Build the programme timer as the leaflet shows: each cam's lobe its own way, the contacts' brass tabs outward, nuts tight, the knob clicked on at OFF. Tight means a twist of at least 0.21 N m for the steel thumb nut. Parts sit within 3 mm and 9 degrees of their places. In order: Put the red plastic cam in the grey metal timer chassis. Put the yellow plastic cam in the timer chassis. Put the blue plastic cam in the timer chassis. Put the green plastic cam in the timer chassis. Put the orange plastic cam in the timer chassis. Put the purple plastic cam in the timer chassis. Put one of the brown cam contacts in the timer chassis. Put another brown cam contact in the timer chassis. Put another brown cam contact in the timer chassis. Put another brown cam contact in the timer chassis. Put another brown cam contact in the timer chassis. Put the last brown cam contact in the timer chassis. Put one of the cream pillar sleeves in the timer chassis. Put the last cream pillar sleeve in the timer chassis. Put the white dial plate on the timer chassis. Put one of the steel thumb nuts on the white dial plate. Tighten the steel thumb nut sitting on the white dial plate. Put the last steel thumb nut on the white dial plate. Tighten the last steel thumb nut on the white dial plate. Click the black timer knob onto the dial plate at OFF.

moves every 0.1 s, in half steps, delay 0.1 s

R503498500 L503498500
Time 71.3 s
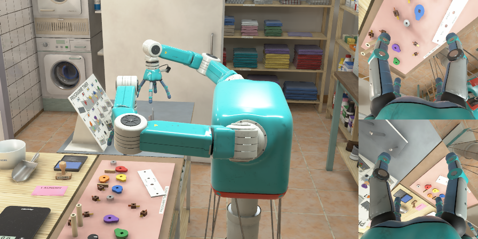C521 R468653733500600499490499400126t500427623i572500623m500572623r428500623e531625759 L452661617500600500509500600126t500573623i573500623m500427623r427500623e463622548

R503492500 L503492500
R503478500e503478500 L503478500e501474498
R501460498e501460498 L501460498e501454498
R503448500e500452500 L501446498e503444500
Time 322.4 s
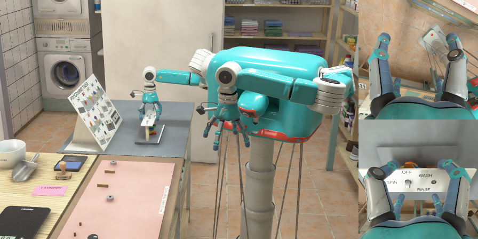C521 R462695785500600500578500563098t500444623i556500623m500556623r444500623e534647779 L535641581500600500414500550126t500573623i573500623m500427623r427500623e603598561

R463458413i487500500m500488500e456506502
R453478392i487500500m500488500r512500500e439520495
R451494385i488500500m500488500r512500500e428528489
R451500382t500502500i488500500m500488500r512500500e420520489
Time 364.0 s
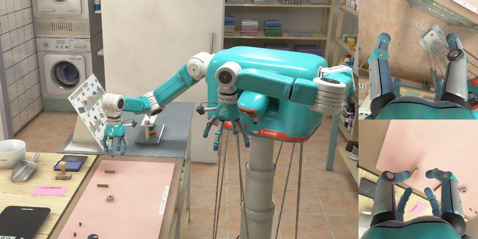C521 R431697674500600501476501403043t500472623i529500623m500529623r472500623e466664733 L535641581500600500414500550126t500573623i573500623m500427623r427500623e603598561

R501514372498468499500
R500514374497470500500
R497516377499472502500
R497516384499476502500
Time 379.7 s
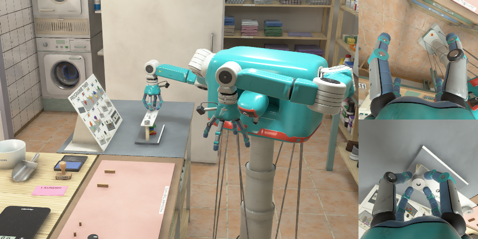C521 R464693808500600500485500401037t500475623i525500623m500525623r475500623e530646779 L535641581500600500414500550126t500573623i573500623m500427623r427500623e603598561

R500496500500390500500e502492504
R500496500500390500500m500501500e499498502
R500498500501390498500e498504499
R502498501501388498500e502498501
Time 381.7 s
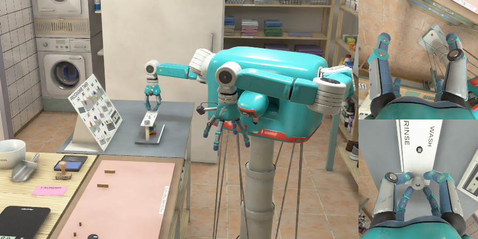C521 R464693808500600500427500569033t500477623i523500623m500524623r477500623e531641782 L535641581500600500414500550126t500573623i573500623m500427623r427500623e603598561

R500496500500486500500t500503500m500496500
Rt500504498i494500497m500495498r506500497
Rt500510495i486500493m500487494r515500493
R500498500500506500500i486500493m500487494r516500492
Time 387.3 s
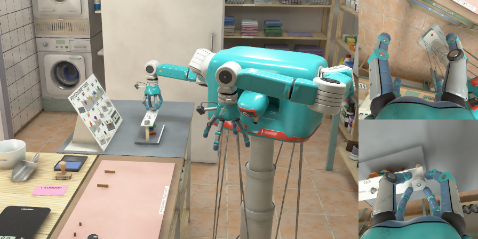C521 R464694808500600500585500552037t500475623i526500623m500525623r474500623e531644780 L535641581500600500414500550126t500573623i573500623m500427623r427500623e603598561

R500498500501390498500e499498502
R500498500500390500500e498502499
R502496501500388500500e500498500
R502496501500388500500e498502499
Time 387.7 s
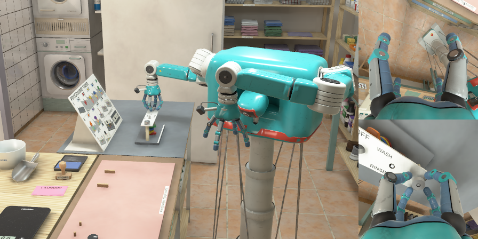C521 R464694808500600500519500598037t500475623i526500623m500525623r474500623e531644780 L535641581500600500414500550126t500573623i573500623m500427623r427500623e603598561

R500496500501390498500
R500498500501392498500t500504500i497500500m500497500r503500500e502480510
R500498500500408500500i496500500m500496500r504500500
R503498500498430499500t500504500
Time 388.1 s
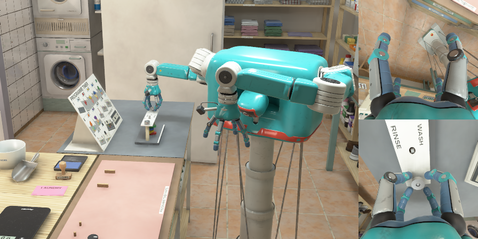C521 R464694808500600501440499580036t500475623i525500623m500525623r475500623e531642781 L535641581500600500414500550126t500573623i573500623m500427623r427500623e603598561

R502496501500460500500t500504500i496500500m500496500r504500500
R500496500500486500500i496500500m500496500r504500500
Rt500503500i496500500r504500500
Rt500507497i491500496m500491496r510500496
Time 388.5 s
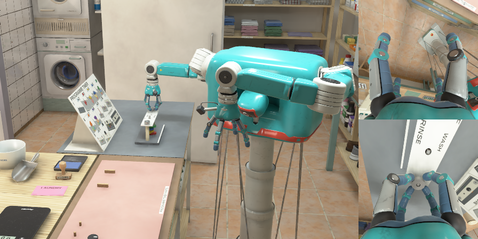C521 R464694808500600500417500556028t500480623i521500623m500521623r479500623e532639782 L535641581500600500414500550126t500573623i573500623m500427623r427500623e603598561

R499498502500504500500t500514493i481500490m500480490r520500490
R499498502500528500500m500480489r519500489e497514495
R500496500500556500500t500512494i485500492m500483491r516500491
R500496500500582500500
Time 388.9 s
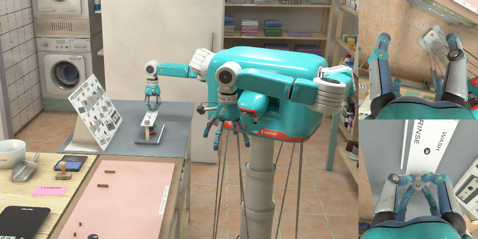C521 R464694808500600500422500563022t500482622i517500621m500518622r482500622e531640782 L535641581500600500414500550126t500573623i573500623m500427623r427500623e603598561

R499496502500602500500t500511495i487500494m500485493r514500493e493526489
R499496502500610503500
R500494500502610501500e493530486
R499494502500610500500
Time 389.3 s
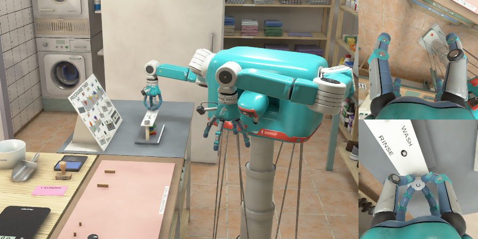C521 R464694808500600500482500598022t500482622i517500622m500518622r482500622e530645780 L535641581500600500414500550126t500573623i573500623m500427623r427500623e603598561

R499496502499612502500e487530484
R499494502502612501500
R499494502502610501500t500512494i486500493m500483492r516500492e484532481
R499494502502610501500t500510495i488500494m500486493r513500494
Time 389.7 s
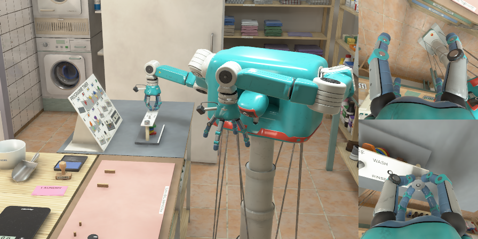C521 R464694808500600500561500580022t500483622i517500622m500518622r482500622e528652777 L535641581500600500414500550126t500573623i573500623m500427623r427500623e603598561

R500494500499612502500t500511494i487500493m500484492r515500492e491518489
R500494500499612502500t500512494i485500493m500483491r517500492e497504497
R500494500500610500500t500512493i484500492m500482490r517500491e497502497
R500494500500610500500t500508496i490500495m500488494r511500495e498500499
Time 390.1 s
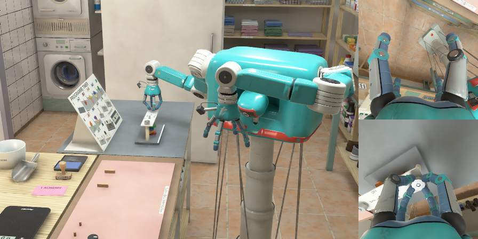C521 R464694808500600500600500509022t500483622i517500622m500518622r482500622e526656774 L535641581500600500414500550126t500573623i573500623m500427623r427500623e603598561

R500494500502610501500e502498501
R500494500502610501500t500509495i488500494m500486493r513500494e500502500
R500494500499612502500r512500494e499500502
R500494500499612502500e500496503
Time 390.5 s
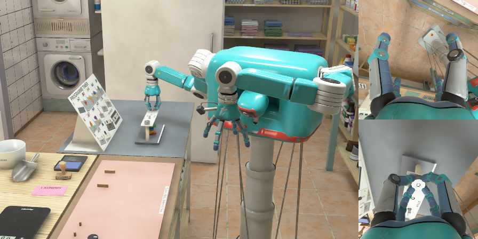C521 R464694808500600500574500433022t500483622i518500622m500519622r482500622e526656774 L535641581500600500414500550126t500573623i573500623m500427623r427500623e603598561

R497494500499610502500t500510495r513500494e499498502
R497494500502610501500t500511494i485500492m500483491r515500492e500500500
R497494500502612501500t500513493i482500490m500480489r518500490e500500500
R497494500499612502500t500515492i480500489m500478488r520500489e498500499
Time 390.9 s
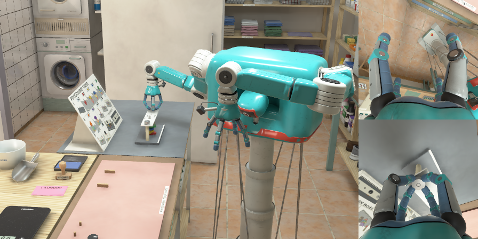C521 R464694808500600500500500400022t500483622i518500622m500518622r482500622e526656774 L535641581500600500414500550126t500573623i573500623m500427623r427500623e603598561

R497494500499610502500t500516491i479500488m500477487r521500488e497500500
R497494500499610502500e499498502
R497494500502610501500m500478487
R497494500502612501500e497502497
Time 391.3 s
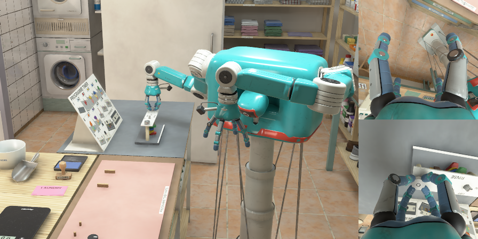C521 R464694808500600500426500433022t500483622i517500622m500518622r483500622e526656774 L535641581500600500414500550126t500573623i573500623m500427623r427500623e603598561

R497494500500608503500t500512494i484500492m500483491r516500492
R499494502500592503500t500504498i494500498m500494498r506500498
R499494502499566502500t500499500i501500500m500501500r499500500
R499494502500514500500t500498500i502500500m500502500r498500500
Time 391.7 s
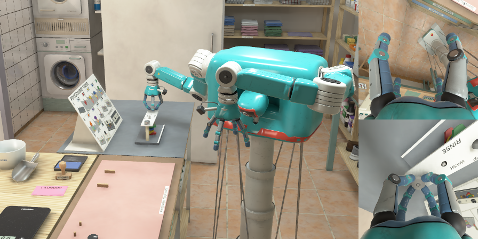C521 R464694808500600500400500504022t500482622i518500622m500518622r482500622e524659772 L535641581500600500414500550126t500573623i573500623m500427623r427500623e603598561

R499496502500460500500t500497500i503500500m500503500r497500500
R500496500501418498500t500497500i504500500m500504500r497500500
R500498500501398498500
R500498500500390500500e517470520
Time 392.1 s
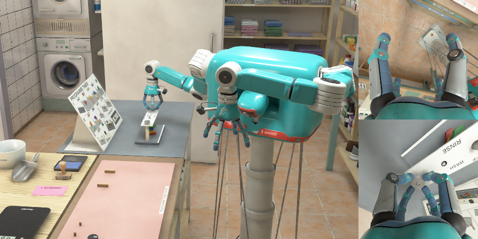C521 R464694808500600500401500483029t500478623i521500622m500521622r479500622e525656774 L535641581500600500414500550126t500573623i573500623m500427623r427500623e603598561

R501500498498390499500t500498500i502500500m500502500r497500500
R501498498498390499500t500498500i502500500m500502500
R502498501500390500500i502500501m500502501r497500501e511470515
R502498501500388500500m500502501
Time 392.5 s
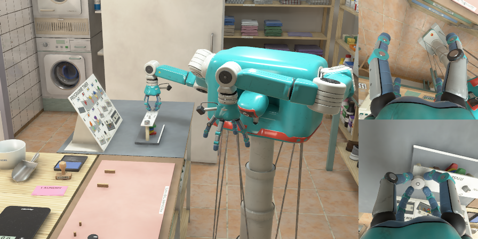C521 R464694808500600500445500416034t500476623i524500622m500524622r477500622e529649778 L535641581500600500414500550126t500573623i573500623m500427623r427500623e603598561

R501498498501388498500t500499501
R501496498501390498500t500499500e505488507
R500496500500390500500t500499500e499500502
R500498500500388500500e498504499
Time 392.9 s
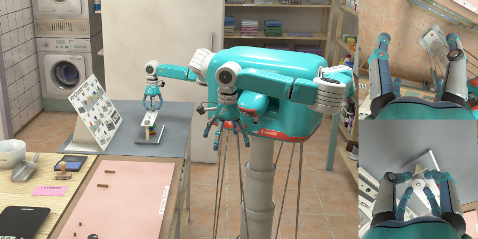C521 R464694808500600501525500403037t500475623i525500623m500525623r475500623e531644780 L535641581500600500414500550126t500573623i573500623m500427623r427500623e603598561

R502498501500388500500e500500500
R502498501500390500500e500502500
R502496501501390498500e499498502
R500496500501390498500e497500500
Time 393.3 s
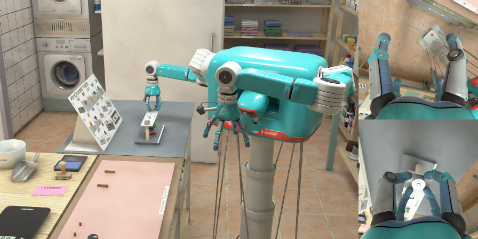C521 R464694808500600500589500454038t500474623i525500623m500525623r475500623e531644780 L535641581500600500414500550126t500573623i573500623m500427623r427500623e603598561

R500496500500388500500e500498500
R500498500500388500500e500502500
R502498501500390500500e500500500
R500498500500390500500e500502500
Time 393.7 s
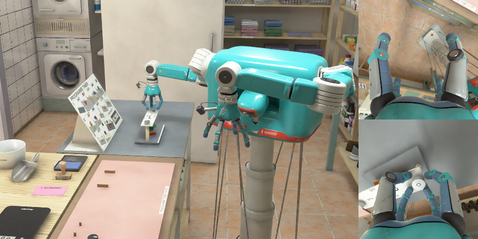C521 R464694808500600500594500535038t500474623i525500623m500525623r475500623e531644780 L535641581500600500414500550126t500573623i573500623m500427623r427500623e603598561

R500496500501388498500e500498500
R500496500501388498500e500500500
R500496500500390500500e499498502
R500498500500390500500e500502500
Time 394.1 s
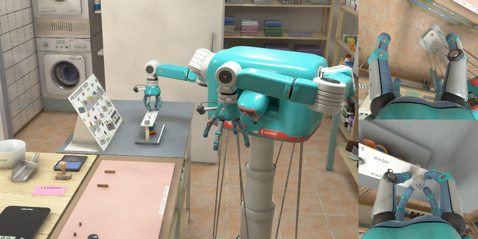C521 R464694808500600500537500593038t500474623i525500623m500525623r475500623e531644780 L535641581500600500414500550126t500573623i573500623m500427623r427500623e603598561

R502498501501388498500e500498500
R502498501501388498500
R500496500498392499500t500504500i495500500m500496500r505500500e502478510
R500496500498408499500t500505500m500495500r506500500
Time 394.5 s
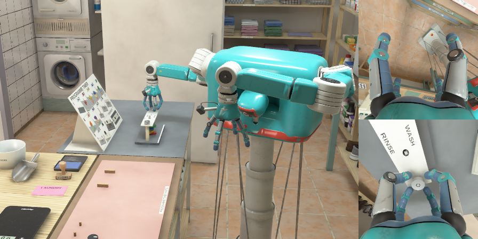C521 R464694808500600501456499590038t500474623i525500623m500525623r475500623e531642781 L535641581500600500414500550126t500573623i573500623m500427623r427500623e603598561

R500498500500430500500i494500500m500495500
R500498500500460500500t500505500i495500500m500495500r504500500
R500496500500486500500t500503499i494500498m500494498r506500498
Rt500510495i484500492m500484492r517500492
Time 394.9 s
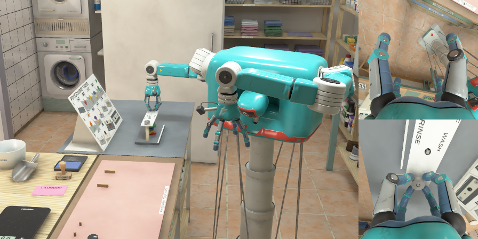C521 R464694808500600500417500556027t500479623i520500624m500520623r480500624e532639783 L535641581500600500414500550126t500573623i573500623m500427623r427500623e603598561

Rt500510494i483500490m500483491r519500490
R500496500500504500500t500506497i488500494m500489494r514500493e498510496
R500496500500528500500t500508496i486500492m500487493r517500491e495532488
R500494500500556500500t500510495i483500490m500483491r520500489e496538483
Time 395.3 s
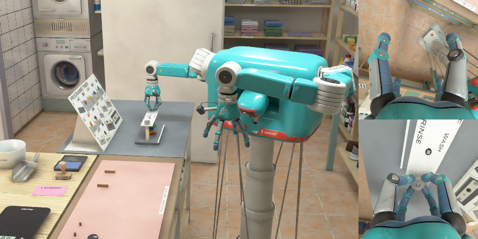C521 R464694808500600500417500556022t500482621i517500622m500518622r481500623e531640782 L535641581500600500414500550126t500573623i573500623m500427623r427500623e603598561

R500494500502582501500t500511495i481500490
R500494500502602501500t500513494i479500489m500480489r523500487e493528486
R500494500499610502500t500513493i479500488
R500494500499612502500
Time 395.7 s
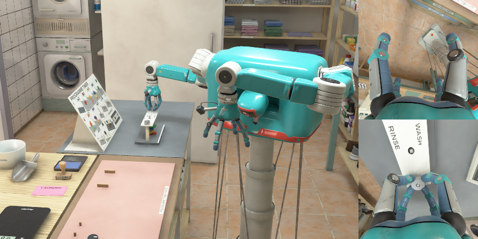C521 R464694808500600500461500592021t500483622i517500622m500517622r482500623e530647779 L535641581500600500414500550126t500573623i573500623m500427623r427500623e603598561

R500494500500610500500m500479488r523500486
R500494500502610501500
R499494502502612501500e486530483
R499492502499612502500t500514492i477500486m500478487r524500485
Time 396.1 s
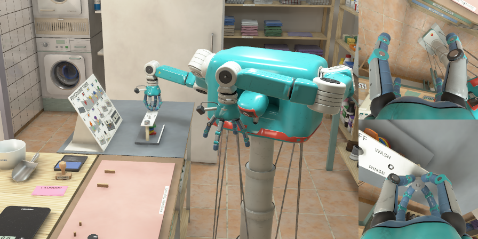C521 R464694808500600500541500591021t500483621i517500622m500517622r482500622e528652777 L535641581500600500414500550126t500573623i573500623m500427623r427500623e603598561

R499494502499612502500i476500485m500477486r526500484
R500494500502610501500e495506496
R500492500502610501500e502496501
R499492502500610500500e499498502
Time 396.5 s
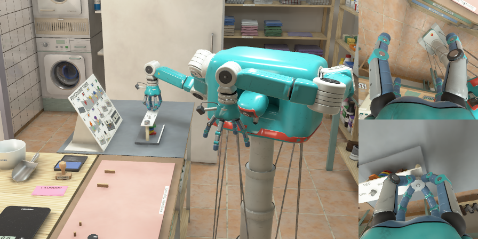C521 R464695808500600500595500530021t500483621i517500622m500517622r482500622e526657774 L535641581500600500414500550126t500573623i573500623m500427623r427500623e603598561

R497492500499612502500e499498502
R498492499500612503500e502496504
R497494500502610501500t500515492m500476486e500500500
R497494500500610500500e496500499
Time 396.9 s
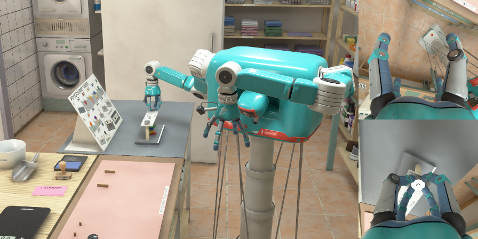C521 R464695808500600500586500449021t500483621i517500622m500517622r482500622e526656774 L535641581500600500414500550126t500573623i573500623m500427623r427500623e603598561

R497492500499612502500e499496502
R497494500500612503500e502494504
R497492500502610501500
R497492500500610500500e497500500
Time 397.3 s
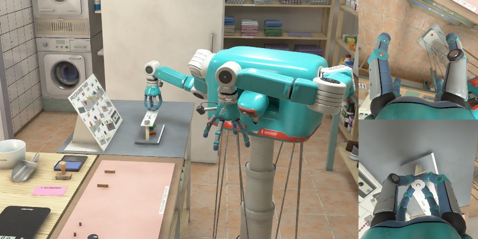C521 R464695808500600500520500402021t500483621i517500622m500517622r482500622e526656774 L535641581500600500414500550126t500573623i573500623m500427623r427500623e603598561

R497494500499612502500e502494504
R499494502500612503500e499500502
R499492502500610503500e497500500
R499492502500610500500t500514492i477500486m500478487r525500485e499496502
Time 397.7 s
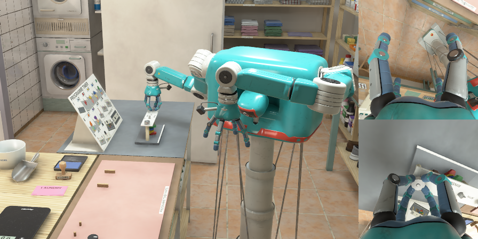C521 R464695808500600500441500419021t500483621i517500622m500517622r482500622e526657773 L535641581500600500414500550126t500573623i573500623m500427623r427500623e603598561

R499494502500612500500e496500499
R499492502500608503500t500511495i482500491m500483491r519500490
R497492503500592503500t500504498i493500497m500494497r507500497
R497492503500566500500t500499500i501500500m500501500r499500500
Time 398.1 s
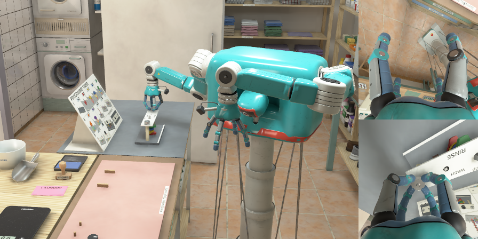C521 R464695808500600500401500488021t500483622i517500622m500517622r482500622e525658772 L535641581500600500414500550126t500573623i573500623m500427623r427500623e603598561

R499494502500512500500t500498500i502500500m500502500r498500500
R499494502500458500500t500497500i503500500m500503500r497500500
R500496500500418500500t500498500i503500500m500504500r496500500
R501498498501396498500t500498499i502500499e518474518
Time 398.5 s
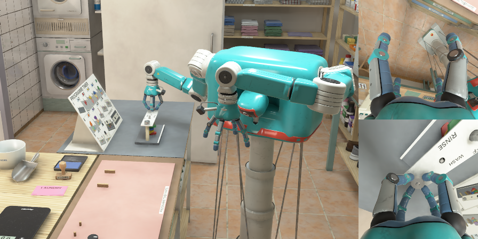C521 R464694808500600500400500500026t500479622i520500623m500519622r480500623e524658772 L535641581500600500414500550126t500573623i573500623m500427623r427500623e603598561

R501498498501388498500
R500498500498388499500t500499500i502500500m500503500r498500500
R502498501498388499500t500498501i503500501m500503501r498500500e514470517
R503498500500388500500t500498501r498500500
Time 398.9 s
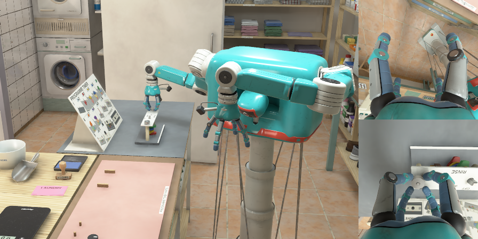C521 R464694808500600500431500428032t500477622i522500622m500522622r477500623e528651777 L535641581500600500414500550126t500573623i573500623m500427623r427500623e603598561

R501498498500386500500t500498501m500502501
R500498500500386500500e510472513
R502498501500388500500i501500500e505486507
R500496500500388500500e502494501
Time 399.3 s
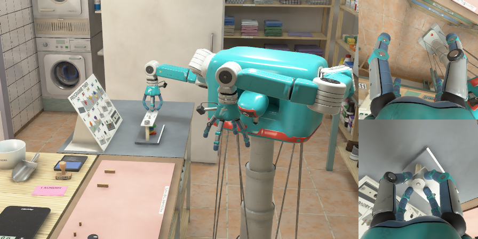C521 R464694808500600500508500400036t500475623i525500623m500525623r475500623e530645780 L535641581500600500414500550126t500573623i573500623m500427623r427500623e603598561

R500496500501388498500e500498500
R500498500501386498500e500500500
R500498500500386500500e500500500
R502496501500388500500e503500500
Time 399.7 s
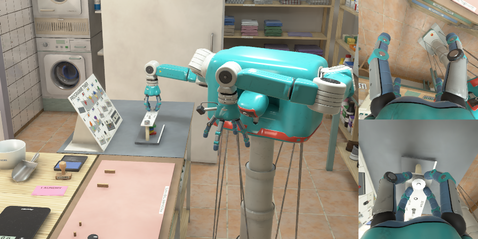C521 R464694808500600500580500440037t500475623i525500623m500525623r475500623e530644780 L535641581500600500414500550126t500573623i573500623m500427623r427500623e603598561

R502496501500388500500e503500500
R500498500500388500500e500500500
R500496500501386498500e500498500
R500498500501386498500e500500500
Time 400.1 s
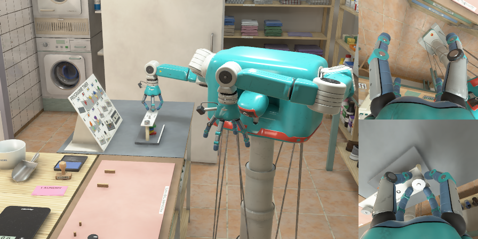C521 R464694808500600500598500520037t500475623i525500623m500525623r475500623e531644780 L535641581500600500414500550126t500573623i573500623m500427623r427500623e603598561

R502498501500388500500e500500500
R502496501500388500500e500500500
R500496500500386500500e500500500
R500498500500386500500e499500502
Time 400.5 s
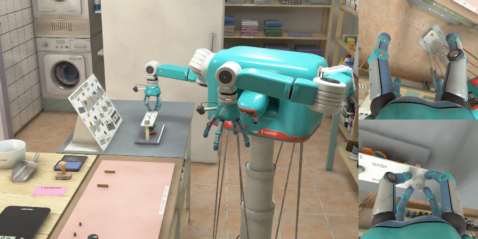C521 R464694808500600500550500587037t500475623i525500623m500525623r475500623e531644780 L535641581500600500414500550126t500573623i573500623m500427623r427500623e603598561

R500498500501388498500e498504499
R500496500501388498500e499498502
R500496500498386499500e502486507
R502498501500390500500t500504500i496500500m500496500r504500500
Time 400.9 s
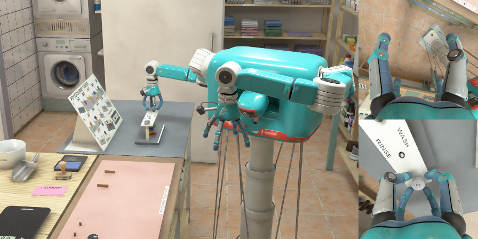C521 R464694808500600500468500595037t500475623i525500623m500525623r475500623e531644780 L535641581500600500414500550126t500573623i573500623m500427623r427500623e603598561

R502498501500406500500t500505500i495500500m500495500
R500496500500428500500r505500500e500484506
R500498500500460500500t500504500i495500500m500495500r505500500
R500498500500486500500t500503499i495500498m500495498r505500498
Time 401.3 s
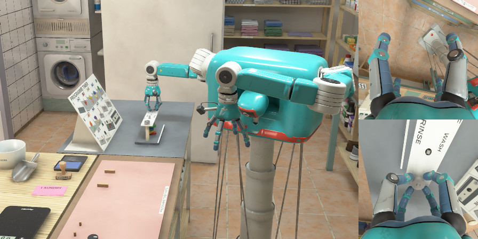C521 R464694808500600500414500551029t500479623i522500623m500521623r478500623e532639782 L535641581500600500414500550126t500573623i573500623m500427623r427500623e603598561

Rt500511495i484500492m500484492r516500492
Rt500513493i482500490m500481490r519500490
R500496500500506500500t500511494i484500492m500483491r517500491
R500494500500528500500t500512494i484500492m500482491r517500491
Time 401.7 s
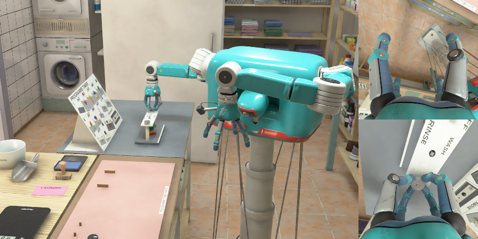C521 R464695808500600500411500546022t500482622i517500621m500518622r482500622e532639782 L535641581500600500414500550126t500573623i573500623m500427623r427500623e603598561

R500494500500556500500i483500491m500481490r518500490
R500494500500586500500t500512494r519500490e497522492
R500494500500606500500
R500494500502612501500e493530486
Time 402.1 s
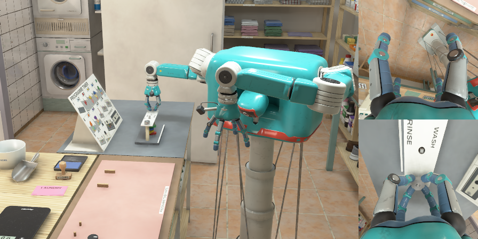C521 R464695808500600500436500577022t500483622i517500621m500518622r482500622e531642781 L535641581500600500414500550126t500573623i573500623m500427623r427500623e603598561

R500494500502614501500
R500494500499614502500e492530485
R500494500499614502500
R500492500500614500500e486532483
